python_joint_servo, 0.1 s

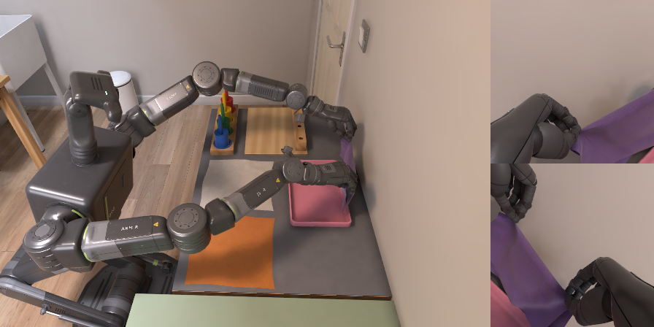R joints 106 -9 -84 36 44 -37 47, 800 131 135, 48 17 -86, 81 28 51, 0, tips 16 46 121, 20 61 126, 4 56 125, -13 52 121, -28 54 109. L joints 132 32 -141 53 139 -17 -9, 816 330 163, 43 -6 -90, -89 14 -44, 0, tips 16 -52 120, 22 -57 126, 4 -53 124, -13 -51 121, -28 -52 110. Torso joints 135. Base. Camera 627 -631 891, -12 73 -67, 99 14 -4
right.servo_j([1.843, -0.166, -1.470, 0.633, 0.760, -0.650, 0.825])
right.gripper.move(0.000)
right.move_thumb(0.016, 0.046, 0.121)
right.move_index(0.020, 0.061, 0.126)
right.move_middle(0.004, 0.056, 0.125)
right.move_ring(-0.013, 0.052, 0.121)
right.move_little(-0.028, 0.054, 0.109)
left.servo_j([2.303, 0.555, -2.467, 0.917, 2.427, -0.291, -0.164])
left.gripper.move(0.000)
left.move_thumb(0.016, -0.052, 0.120)
left.move_index(0.022, -0.057, 0.126)
left.move_middle(0.004, -0.053, 0.124)
left.move_ring(-0.013, -0.051, 0.121)
left.move_little(-0.028, -0.052, 0.110)
torso.move(0.135)
base.move(0.000, 0.000, 0.000)

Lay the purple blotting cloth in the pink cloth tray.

right.servo_j([1.832, -0.155, -1.476, 0.659, 0.747, -0.660, 0.844])
right.move_thumb(0.019, 0.069, 0.109)
right.move_index(0.020, 0.041, 0.118)
right.move_middle(0.005, 0.048, 0.121)
left.servo_j([2.290, 0.584, -2.446, 0.966, 2.314, -0.258, -0.078])
left.move_thumb(0.018, -0.070, 0.110)
left.move_index(0.020, -0.040, 0.118)
left.move_middle(0.004, -0.047, 0.122)
left.move_little(-0.027, -0.053, 0.110)
